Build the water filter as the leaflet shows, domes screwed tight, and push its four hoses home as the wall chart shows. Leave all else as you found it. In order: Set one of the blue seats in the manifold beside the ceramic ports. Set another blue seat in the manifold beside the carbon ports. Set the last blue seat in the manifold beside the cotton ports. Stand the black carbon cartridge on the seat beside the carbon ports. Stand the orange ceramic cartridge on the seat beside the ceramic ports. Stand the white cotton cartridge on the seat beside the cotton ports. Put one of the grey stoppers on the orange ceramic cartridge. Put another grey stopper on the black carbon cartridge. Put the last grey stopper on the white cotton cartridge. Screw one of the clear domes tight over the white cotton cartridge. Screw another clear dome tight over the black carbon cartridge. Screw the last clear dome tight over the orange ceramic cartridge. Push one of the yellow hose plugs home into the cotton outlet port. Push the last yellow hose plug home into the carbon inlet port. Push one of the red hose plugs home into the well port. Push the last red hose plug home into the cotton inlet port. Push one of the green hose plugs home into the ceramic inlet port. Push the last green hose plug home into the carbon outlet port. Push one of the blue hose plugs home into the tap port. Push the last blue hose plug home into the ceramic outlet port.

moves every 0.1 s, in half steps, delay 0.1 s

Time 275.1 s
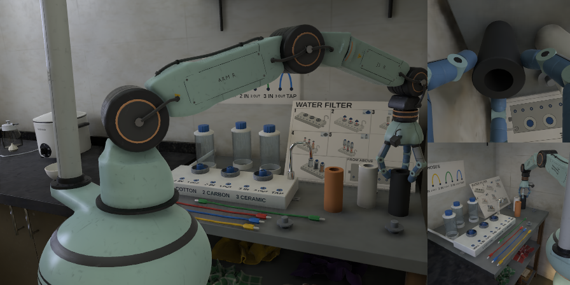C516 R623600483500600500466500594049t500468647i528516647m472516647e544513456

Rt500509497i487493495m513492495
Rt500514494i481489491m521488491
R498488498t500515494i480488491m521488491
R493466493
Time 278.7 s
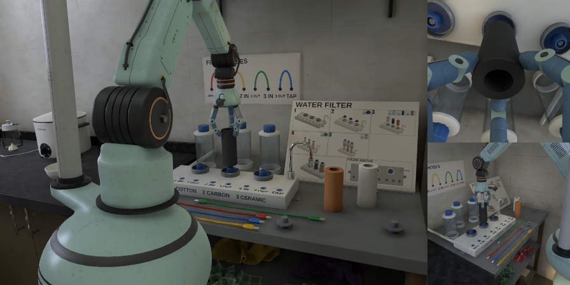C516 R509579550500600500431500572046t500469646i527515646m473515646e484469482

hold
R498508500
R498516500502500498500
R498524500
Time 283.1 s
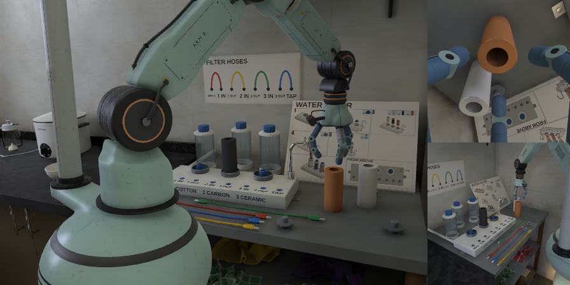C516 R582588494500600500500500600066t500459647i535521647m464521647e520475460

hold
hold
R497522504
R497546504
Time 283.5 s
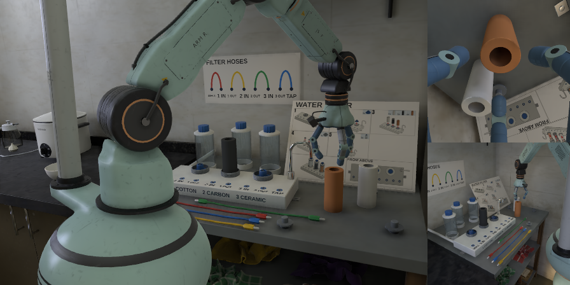C516 R581590494500600500500500600066t500459647i535521647m464521647e520476461

R498556502
R498550500
R498530500
R500510500
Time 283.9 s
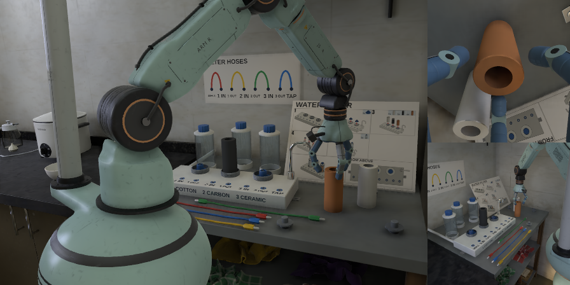C516 R581600495500600500500500600066t500459647i535521647m464521647e523481463

hold
hold
Rt500506500i496497500m504497500
hold
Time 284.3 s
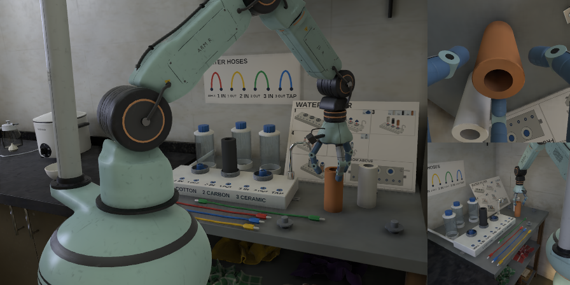C516 R581600495500600500500500600065t500460647i535520647m465520647e523481463

Rt500506500i496497500m504497500
Rt500506500i496497500m505497500
Rt500506500i495498500m505498500
Rt500506500i495498500m505498500
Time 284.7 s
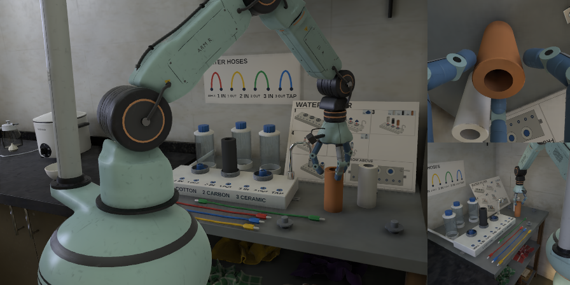C516 R581600495500600500500500600052t500467647i530517647m470517647e523481463

Rt500501500i495498500m505497500
Ri499499500m500499500
Rt500507497i493496497m508495497
Rt500515495i486492494m515492494
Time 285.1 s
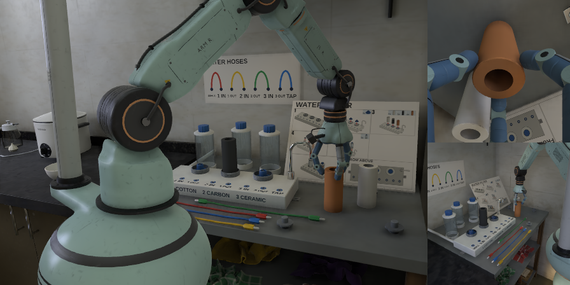C516 R581600495500600500500500600047t500469647i527516647m472516647e523481463

R498496500t500519493i481489491m521489491
R492478501500496500500t500517494
R483458506500488500500m519488491
R461444519500472500500
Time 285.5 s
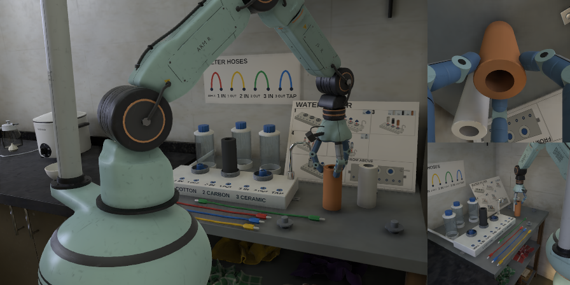C516 R579596495500600500496500600045t500471646i526516646m473517646e521478462

R436438535500454500500m519487492
R422440551500438500500
R419446561498428500500
R419452569498420500500
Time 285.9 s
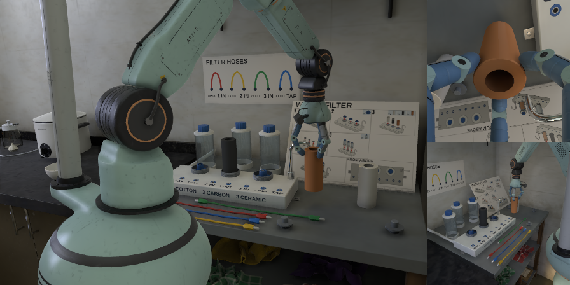C516 R564583505501600500454500589045t500471646i526515646m473516646e508468463

R421458573500418502500
R420464577500418502500
R422472582500422502500
R427486587500428500500
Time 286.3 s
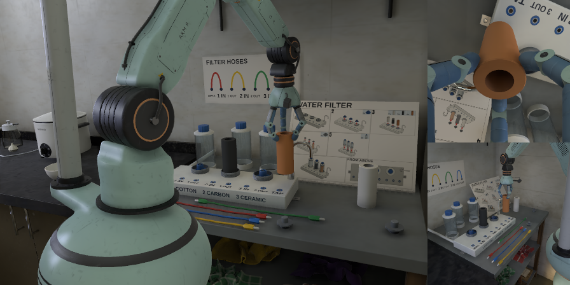C516 R549576519501600500415501552045t500471646i526515646m473516646e500465466

R435500584500438500500
R456516568500454502500
R475526547502472502500
R490520525502488500500
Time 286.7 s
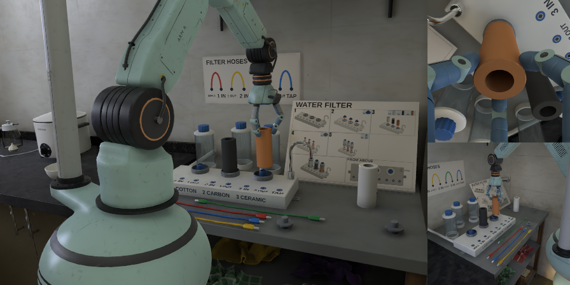C516 R536578536500600499401500512045t500471646i526515646m473516646e496468476

R499506508502496500500
hold
hold
hold
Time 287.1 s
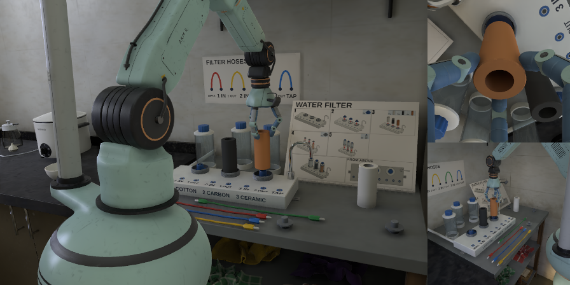C516 R536579537500600500401500510045t500471646i526515646m473516646e496469477

hold
R500506498
R501514496502500500500
R500522498
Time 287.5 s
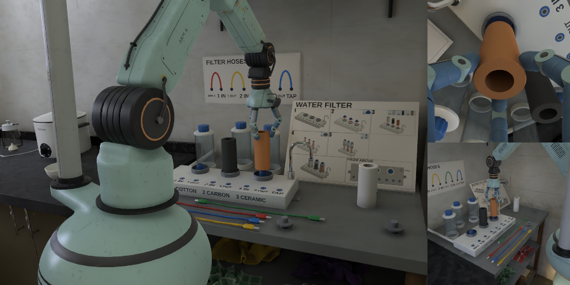C516 R536581537500600501401500510045t500471646i526515646m473516646e496469477

R502526500
R500530500
R500528500
R500518498
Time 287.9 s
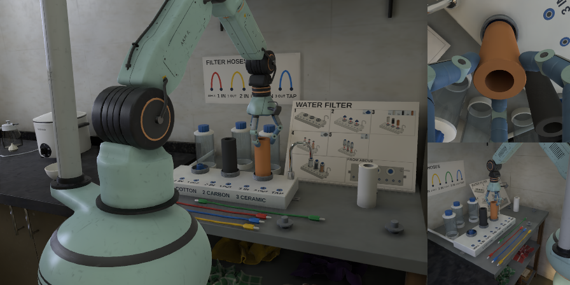C516 R536587537500600501401500510045t500471646i526515646m473516646e498472479

hold
hold
hold
R500502500t500512496i486492495m514490494
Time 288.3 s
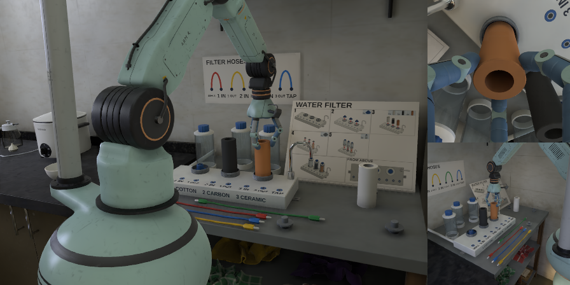C516 R536588537500600501401500510045t500471646i526515646m473516646e498472479

Rt500504499i495497499m505496499
Rt500499500i501500500m499501500
Rt500497500i503501500m498502500
R500502500t500495500i504502500m496502500
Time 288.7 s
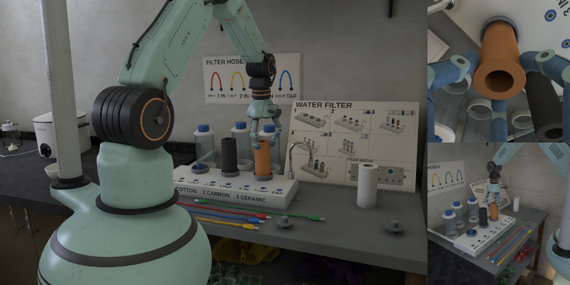C516 R536588537500600501401500510049t500469647i528516646m471517647e498472479

Rt500489500i509505500m492505500
Rt500491500i507504500
Rm496502500
Rt500499500
